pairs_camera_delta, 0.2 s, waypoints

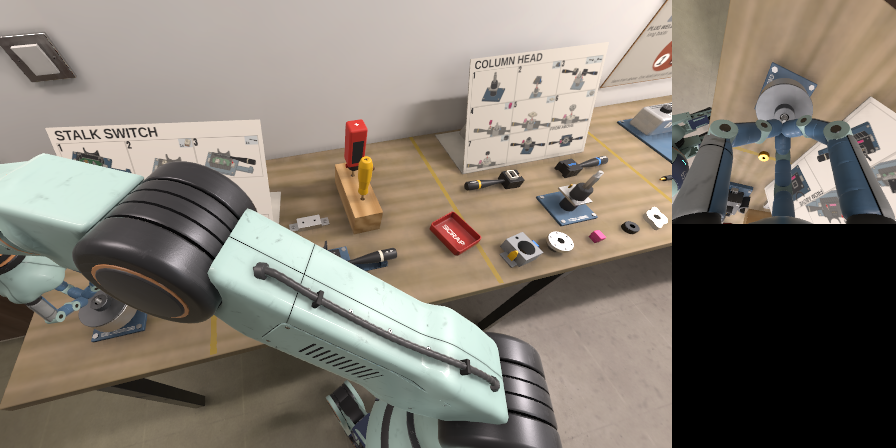R -457 131 527, 3 57 82, -15 -81 56, 0, tips 0 -10 139, 6 2 137, -6 2 137. Base. Head -33 54. Camera 1466, 0 -59 -81

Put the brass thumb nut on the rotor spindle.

position x=+0 y=-5 z=-7 rotation rx=+0.0 ry=+0.1 rz=-0.1 grip=+41 thumb thumb_x=+0 thumb_y=-19 thumb_z=+8 index index_x=+18 index_y=+12 index_z=+10 middle middle_x=-19 middle_y=+13 middle_z=+9 | base forward=+0 left=+0 turn_left=+0.0 | head pan=+0.2 tilt=+0.0
